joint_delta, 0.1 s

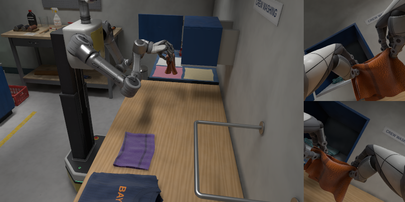R joints 54 22 -64 122 -13 -94 81, 610 61 1174, 60 19 -78, 79 3 61, 7, tips 15 31 134, 25 53 135, 10 56 137, -12 55 132. L joints 11 22 -23 134 -20 -52 44, 608 186 1173, 80 -18 -57, -58 -3 -81, 7, tips 16 -34 134, 26 -56 136, 4 -59 139, -12 -52 132. Torso joints 824. Base. Camera 720 -1502 1749, -13 85 -51, 99 15 1

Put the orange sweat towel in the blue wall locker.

R537461494473471465499493t504536485i494480490m496487493r500493497 L498493533502470538508493t505464484i493522490m502517491r501505497 T501
